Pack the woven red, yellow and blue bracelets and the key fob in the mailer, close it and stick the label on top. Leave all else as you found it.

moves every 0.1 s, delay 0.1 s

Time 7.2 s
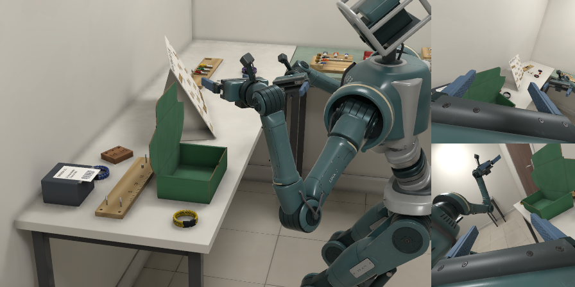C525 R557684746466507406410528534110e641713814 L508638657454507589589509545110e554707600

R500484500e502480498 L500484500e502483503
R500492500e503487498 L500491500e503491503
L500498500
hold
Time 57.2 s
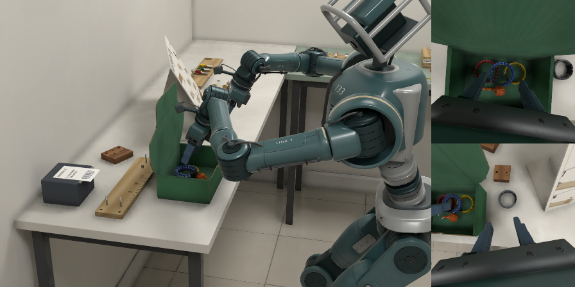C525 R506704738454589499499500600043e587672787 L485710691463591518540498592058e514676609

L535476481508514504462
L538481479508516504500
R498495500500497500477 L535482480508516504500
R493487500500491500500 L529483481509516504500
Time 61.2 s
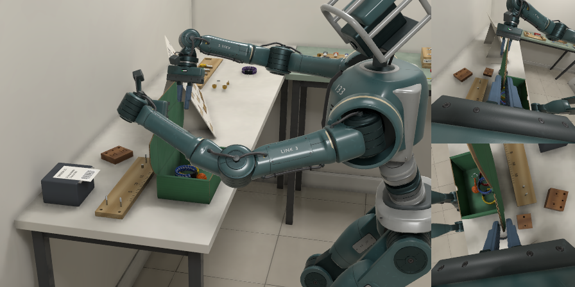C525 R477692734490591461403499523009e555661761 L463669677520538590597503477010e515674595

R500500500500500500497
L500500500500500500497
R500500500500500500497
hold
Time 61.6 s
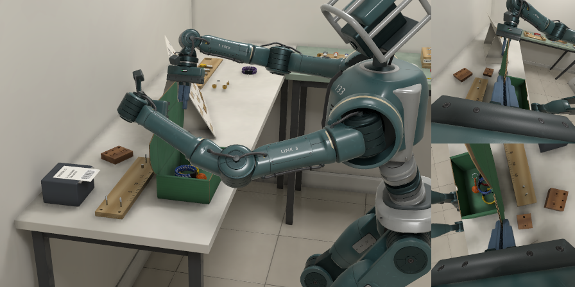C525 R477692734490591461403499523002e555661761 L463669677520538590597502477002e515674595

hold
R500500500500500500504 L500500499501500503500
L503500499503500511504
L506501498505500519500
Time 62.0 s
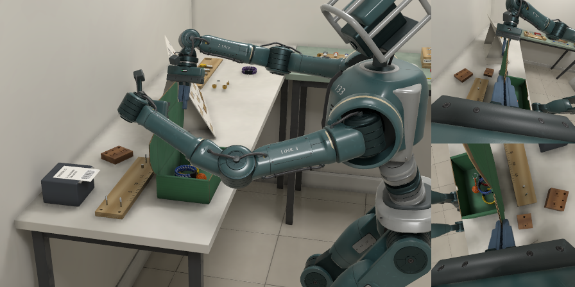C525 R477692734490591460403499523002e555661761 L463669677518537591597509477002e515675593

L508502497506500524500
L508503497506500525500
L508503498506500524500
L507504498505500524500
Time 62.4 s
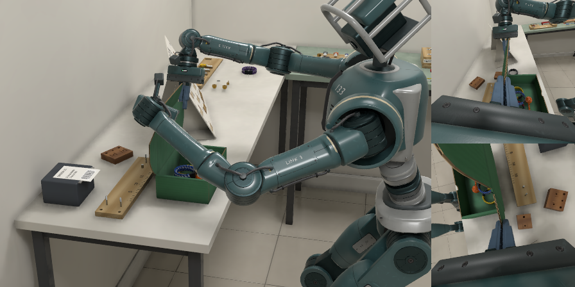C525 R477692734489591461403499523002e555661762 L467670676506534594588542479003e519683585

L507505498506500524500
L506506498506500524500
L506507498506500525500
L505508498505500524500
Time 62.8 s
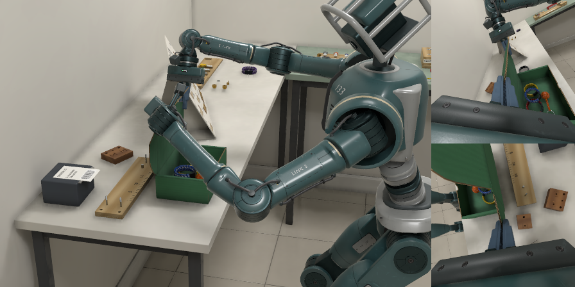C525 R477692734489591461403499523002e555661762 L470672675495526596568571484003e525690579

L504508498505500524500
L503509499505500524500
L503509499505500524500
L503511499505500520500
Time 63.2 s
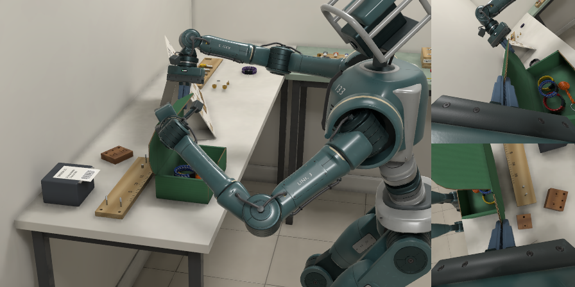C525 R477692734489591461403499523002e555661762 L472675675488515598539592491002e530698576

L503513499503500512500
L503517499500500504511
L502521499
R499500501 L501524500499500498515
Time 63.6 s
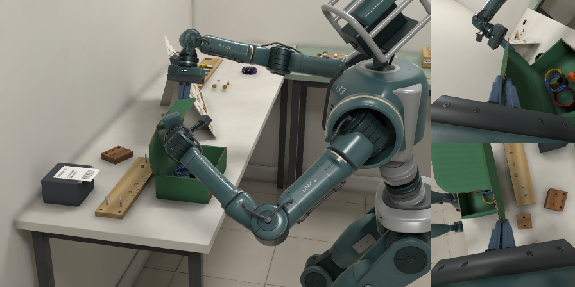C525 R477692734489591461403498523002e555662762 L473679674486510599528596494015e534703576

L499522500499500498500
L498521500498500498509
L497520500
L496514501499500498508
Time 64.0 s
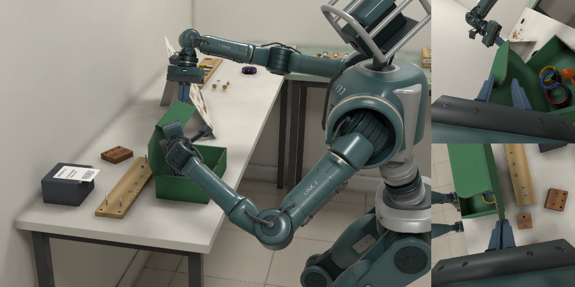C525 R476692734490591460403499523002e555661761 L473686675486510598528596494035e536706577

L497497500
L498478498
L499469490
L500472480498499497494
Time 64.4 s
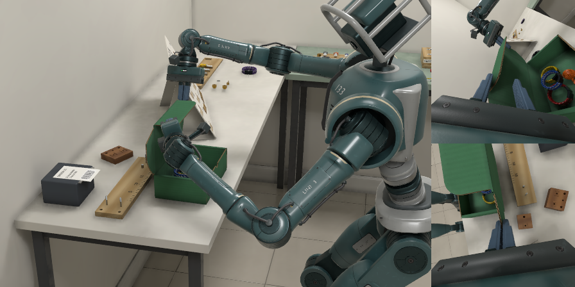C525 R476692734490591460403499523002e554661761 L472680673486511598529595493043e534703575

L498483472494497493500
L495494472489495488500
L491502480484492483494
L488505490481490480500
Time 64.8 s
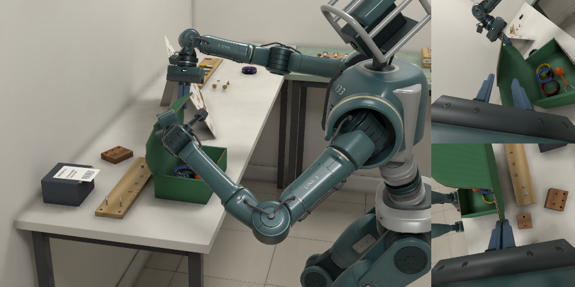C525 R476692734490591460403499523002e554661761 L470676663483528594545588482031e532693567

L486506494480490478494
L486506493481490478500
L487505493480489478495
L488505493480489478500
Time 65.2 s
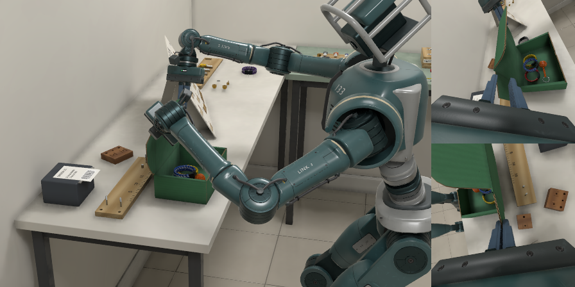C525 R476692734490591460403499523002e555661761 L465678660483559579572562469020e524680571

L489504493480490478500
L489504492480490478500
L489503493480490479500
L490503493481490480500
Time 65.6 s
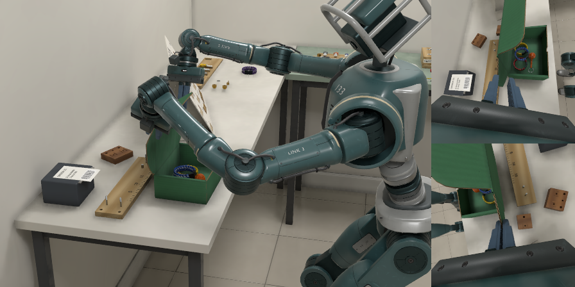C525 R476692734490591460403499523002e554661761 L460680657496582557591526469020e516667584

L492503493482491481500
L494501494486493485500
L497500497492496492500
hold
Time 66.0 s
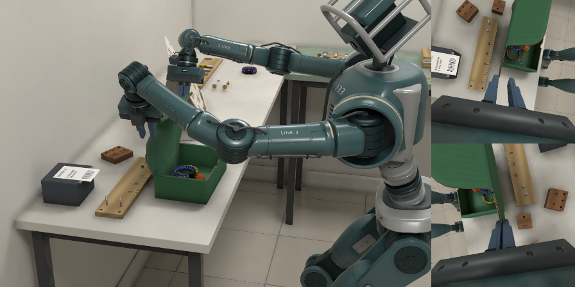C525 R476692734490591460403499523002e554661761 L457680655509591540597501476020e513657597

hold
hold
L496508504500502500500
L492516509500503500500
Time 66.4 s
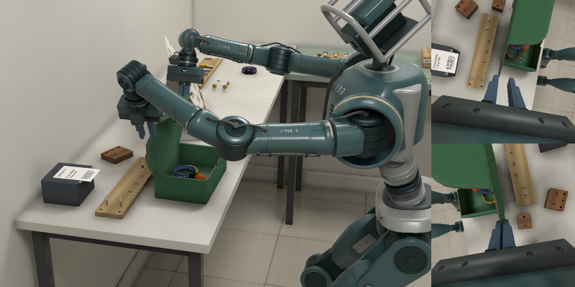C525 R476692734490591460403499523002e554661761 L456681655510591539597501475020e513657599

R500500500 L494520511
L499520509
L502518507
L501515506500500501494
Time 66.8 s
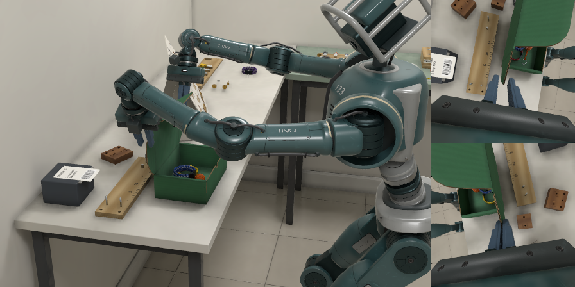C525 R476692734490591460403499523002e555661761 L455690659510591539596501473020e512660602

L501509504
L500503501500500500494
L500499500501500500495
L500499500500500500497
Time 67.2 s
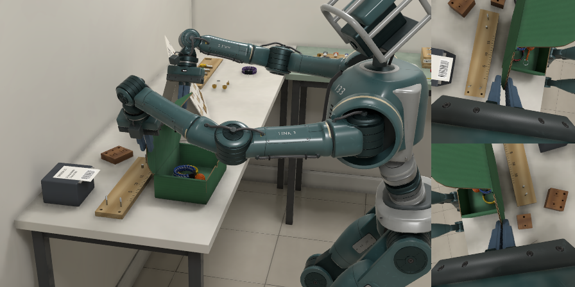C525 R476692734490591460403499523002e555661761 L455692660510591539596501473007e512662601

L500500500500500500497
hold
hold
R501500499500502500500 L501500500500499500500
R504500498500510500500 L504500500500490500497
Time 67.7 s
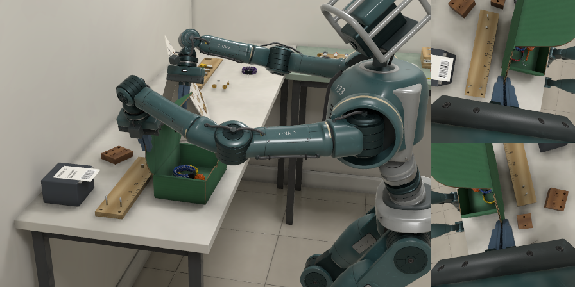C525 R476692734490591460403499523002e555661762 L455692660510591539596501473003e512662601

R507499497500519501500 L508500499500481500500
R509499496500524501500 L511500499500477500500
R509499495500525500500 L511500500500476499504
R508500494499524500500 L510500501500476499500
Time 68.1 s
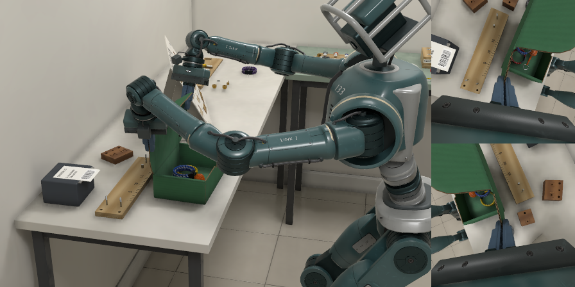C525 R480692733479591465413499549002e561665770 L459692659499591541600502499002e514666590

R508500493499525500500 L510500502500475499500
R508500492499525500500 L510500503500475499500
R507499492500525500500 L510500504500475499500
R506500491500524500500 L510500505500476499500
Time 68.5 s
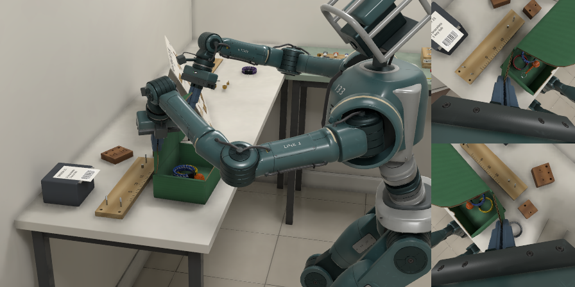C525 R483692730468591474436499576002e566666774 L463692660485591538594501534002e516668584

R505500491500524500500 L509500505501476500500
R504500490499524500500 L508500506501476500500
R503499490499525500500 L508500507500475499500
R502499490499525500500 L507500508500475499500
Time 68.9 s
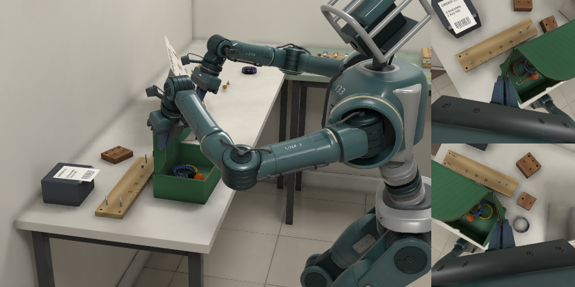C525 R485692726461591487466499594002e565665774 L467692662472591531576501565002e516668584

R502500490500525500500 L507500508500476500500
R501500489500524500500 L506501508501476500500
R501500489499524500500 L506500509501476500500e496502517
R502502489499524503500 L507501508502477503500
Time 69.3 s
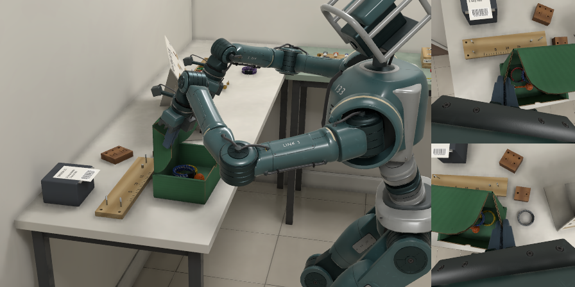C525 R486692722458591501501499600002e561664769 L469692665463591520549500587002e515668590

R505503489500523507500 L509503508503478507500
R507505489501519511500 L511506505505481510500
R509507491502515514500 L513508503506485513500
R513512493503509518500 L514512499506491518500
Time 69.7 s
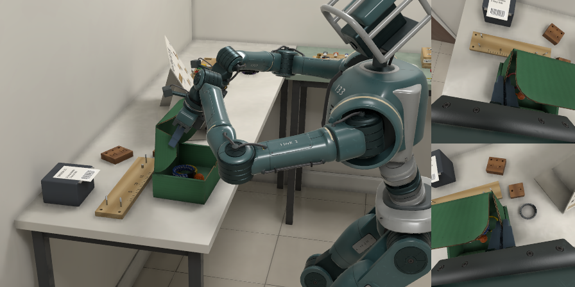C525 R488693717450585516531500595002e559666767 L474693668449585512521499598002e515671591

R516514495505503521500 L515515496506497521500
R516516498507496522500 L514517494505504523500
R514515500508492519520 L512516492502508521500
R509509500506494511500 L507511495500506513500
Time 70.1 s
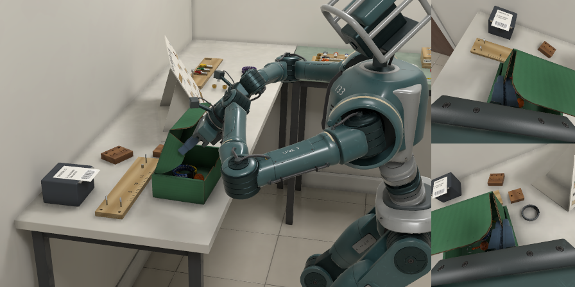C525 R494700716427564523531502595003e566673772 L480699667426565518521497598002e519679582

hold
L500501500
R499501501
hold
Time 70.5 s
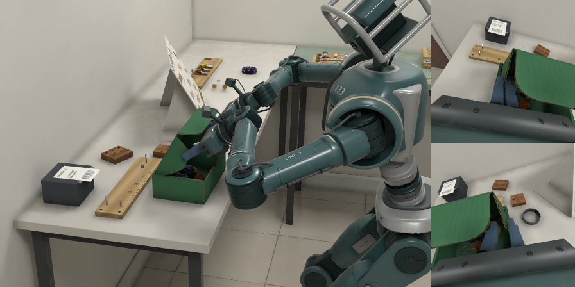C525 R496701716422559522528500596022e567674773 L481701666422559521525499597002e520680580

hold
R500500500
hold
R502499499
R513494498
R524489499499500499500
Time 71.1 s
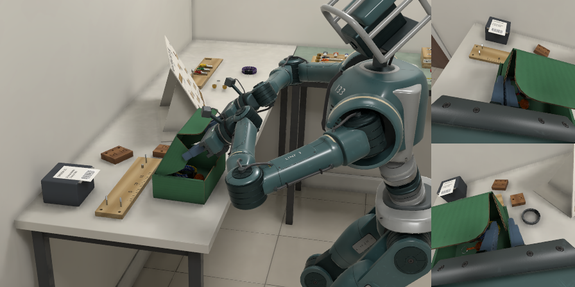C525 R496701715422559522528500596022e567674773 L481701666422559521525499597002e520680580

R526491515498498493500
R520496531497496486516e532482529
R511497540497491481500e539479531
R503492536498486481500
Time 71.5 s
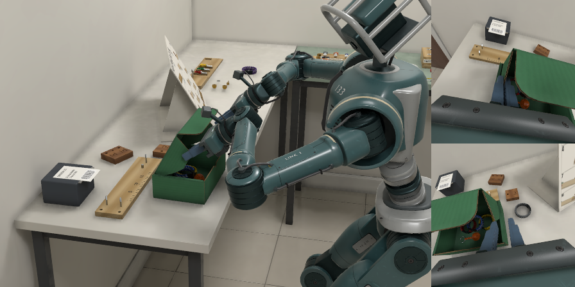C525 R506698723430569517524500597029e578668783 L481701666422559521525499597002e520680580

R494479518499479487500
R487467497499474494500
R485461485500471498500
R485461483500471499500
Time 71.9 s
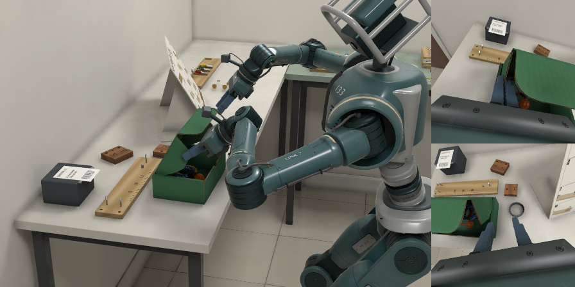C525 R503688728440580495492500600038e583662786 L481701666422559521525499597002e520680580

R485463482500470499500
R485468480501471499500
R484478476501471498500
R483490471501471497500
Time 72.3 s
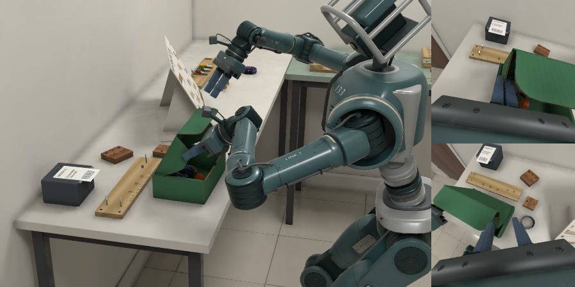C525 R497673720449581472452500588038e575657781 L481701666422559521525499597002e520680580

R482502467501471497500
R482510465502471496500
R482515463502471496500
R483515464502472496500
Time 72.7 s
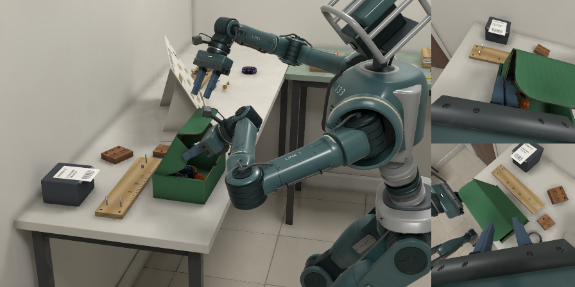C525 R489674706470584456420503560038e560658769 L481701666422559521525500597002e520680580

R484517466502474496500
R486518470501478497500
R490518478501487498500
R495515489 L500501500500500500520
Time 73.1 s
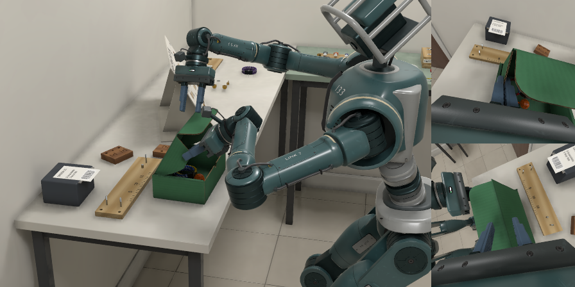C525 R483681693491586450404507529038e550659753 L481701666422559521525499597002e520680580

R498510496500499501500
hold
hold
R499502499500501500500 L501499499
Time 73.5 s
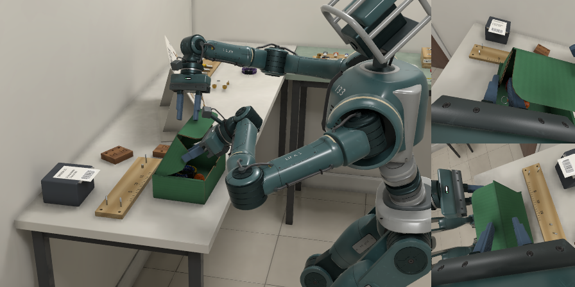C525 R482684691492586450404507527038e549660753 L481701666422559521525500597022e520680580

L510493496
L518488490500500499500
L513489478498504495500
R500502500 L499495468496508489500
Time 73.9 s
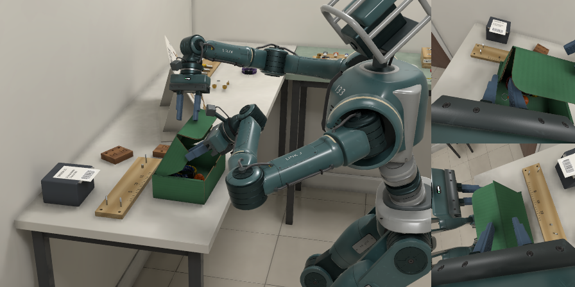C525 R482684691492586450404507527038e549660752 L486698663423560521526499597022e521678576

L484500462494512486500
R502503500 L475503465494516485494
R506505498 L469503480494521487500
R510509497501500502500 L466502497495524491500
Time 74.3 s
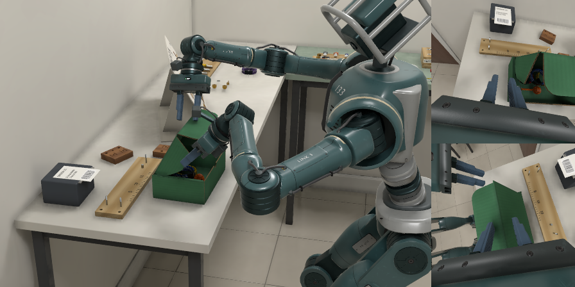C525 R483684690492586450404507527038e550660753 L479698649441575529544501590017e528672561

R514513497 L465501511497526495494e492493510
R517515497501501502500 L466501518498528497500
R517517496501501503500 L467501521498528498497
R516518496 L468502521497528498500
